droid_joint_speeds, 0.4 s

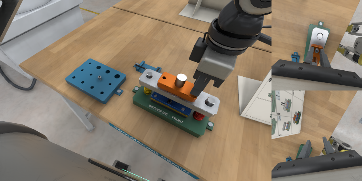R joints 135 80 -106 132 -66 105 119, 280 -300 217, 1 0 -100, -91 -42 -1, 41. L joints 118 5 -106 100 116 -73 167, 347 -51 145, 0 0 -100, -98 18 0, 21. Torso joints 401. Base. Head 20 54. Camera 108 25 404, 55 20 -81, 34 -94 0

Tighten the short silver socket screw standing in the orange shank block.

[0.00, 0.00, 0.00, 0.00, 0.00, 0.00, 0.00, 0.63, -0.23, 0.05, 0.21, 0.00, -0.22, -0.21, -1.68, 1.00, 0.001, 0.000, 0.000, 0.000, 0.00, 0.00]
